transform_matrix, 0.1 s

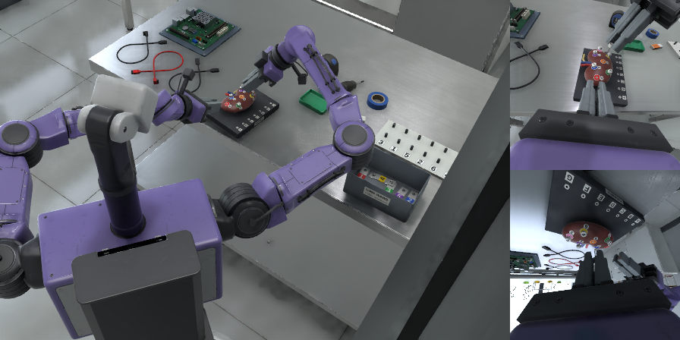R 514 -401 906, 26 57 -78, -94 34 -6, 8. L 492 -296 878, 40 -76 -50, -88 -47 0, 8. Camera -596 -8 1913, 61 -24 -76, -32 -95 4
right matrix: -0.234 -0.937 0.260 0.514 -0.743 0.344 0.574 -0.401 -0.627 -0.059 -0.777 0.906; gripper: 0.008
left matrix: 0.235 -0.885 0.402 0.492 -0.446 -0.466 -0.765 -0.296 0.864 0.001 -0.504 0.878; gripper: 0.008

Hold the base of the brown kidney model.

right matrix: -0.234 -0.937 0.260 0.515 -0.743 0.344 0.574 -0.400 -0.627 -0.059 -0.777 0.907; gripper: 0.000
left matrix: 0.235 -0.885 0.402 0.492 -0.446 -0.466 -0.764 -0.295 0.864 0.001 -0.504 0.878; gripper: 0.009
